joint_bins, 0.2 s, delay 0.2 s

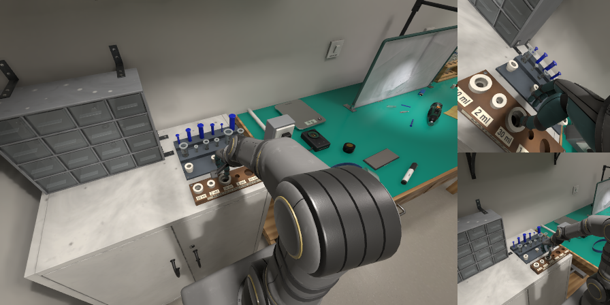R joints 10 -7 -1 136 24 16 -32, 426 -39 58, 0 0 -100, 100 0 0, 29, tips 12 19 105, 20 60 105, 5 60 105. Torso joints 537. Base. Head -24 46. Camera 12 126 603, 63 -28 -72, -41 -91 0

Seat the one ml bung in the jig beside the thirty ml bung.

126 151 128 104 123 129 135 93 128 128 128 128 128 128 128 128 128 128 128 128 128 128 128
